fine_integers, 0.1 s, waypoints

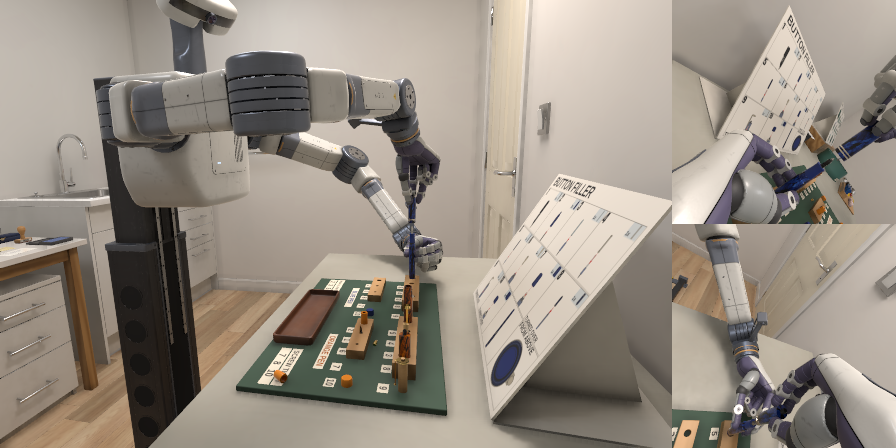R 543 32 1017, 2 -1 -100, 43 90 0, 10, tips 15 33 124, 23 57 125, 6 57 125, -10 42 58, -22 41 52. L 546 36 887, -39 -92 0, -92 39 0, 9, tips 15 -36 125, 23 -59 126, 6 -60 125, -10 -43 56, -22 -41 51. Base. Camera 570 -825 1121, -22 96 -18, 97 22 -3
54273,3216,101662,6854,30460,-34,958,1499,3280,12412,2338,5736,12537,582,5740,12521,-966,4181,5767,-2169,4090,5222,54554,3621,88703,9064,-13732,9059,855,1523,-3590,12467,2285,-5924,12564,643,-5965,12514,-1020,-4285,5555,-2190,-4149,5080,0,0,0

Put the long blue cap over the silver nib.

54317,3142,101562,6854,30462,-26,0,1522,3883,12270,2264,5359,12417,568,5445,12381,-981,4114,5824,-2128,4048,5225,54547,3598,88690,9042,-13776,9095,0,1798,-5961,11492,2139,-4590,12035,576,-4969,12085,-961,-4162,5676,-2080,-3970,5237,0,26,-2
